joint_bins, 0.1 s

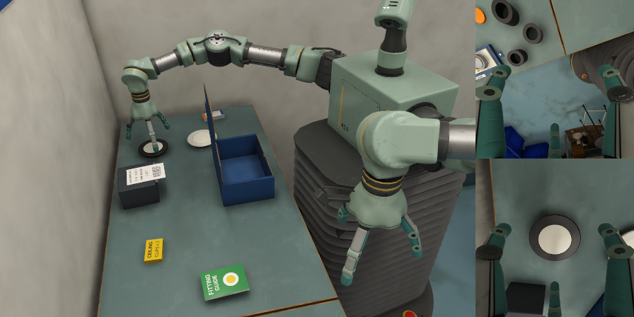R joints 104 42 -125 47 -93 94 -1, 604 -474 64, 0 0 -100, -89 46 0, 142, tips 0 -82 147, 71 41 147, -71 41 147. L joints -7 122 23 125 -87 100 -80, 321 355 236, 0 0 -100, 0 -100 0, 142, tips 0 82 147, 71 -41 147, -71 -41 147. Torso joints 215. Base. Camera 669 717 796, -24 -76 -60, -93 35 -7

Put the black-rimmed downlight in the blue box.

128 128 128 128 128 128 128 255 128 128 128 128 128 128 128 128 128 128 128 128 128 128 128 128 255 128 128 128 128 128 128 128 128 128 128 128 128 128
